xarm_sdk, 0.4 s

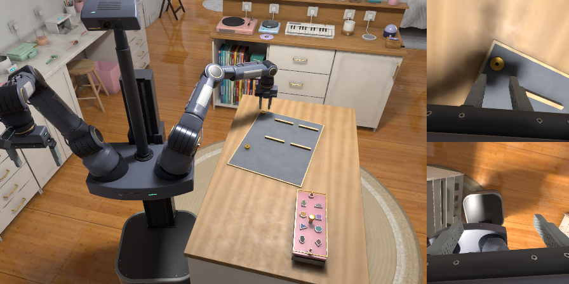R 394 -203 1285, 0 0 -100, 0 -100 0, 110. L -361 605 947, 1 0 -100, 12 99 0, 35. Base. Camera 1144 317 1983, -76 1 -65, 2 100 -1
right.set_servo_cartesian([394.4, -203.1, 1284.7, -180.0, 0.0, -0.1])
right.set_gripper_position(850)
left.set_servo_cartesian([-360.9, 604.9, 946.8, 180.0, 0.4, 173.2])
left.set_gripper_position(270)
base.move(0.0, 0.0, 0.0)

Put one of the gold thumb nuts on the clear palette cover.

right.set_servo_cartesian([394.6, -203.1, 1284.7, -180.0, 0.0, -0.1])
left.set_servo_cartesian([-379.0, 604.1, 931.8, 180.0, 0.3, 176.0])
base.move(0.1, 0.0, 0.0)
